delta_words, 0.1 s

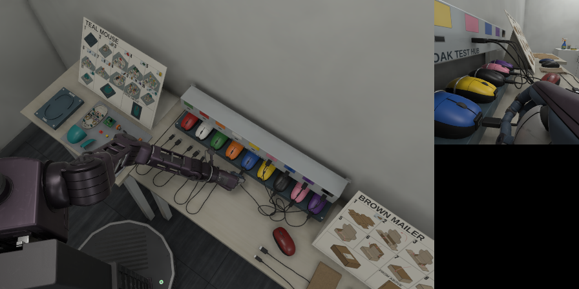R 113 1259 473, 57 73 39, 72 -22 -65, 0, tips 14 34 90, 16 43 91, 6 38 54, -8 36 48, -18 35 44. Base. Camera 1293, 2 90 43, 100 -2 0

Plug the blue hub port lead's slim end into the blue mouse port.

R right 3 away 9 tipaway 2 ccw 1 tipleft 1t501503499i501497499m500500500r500500500l500500500
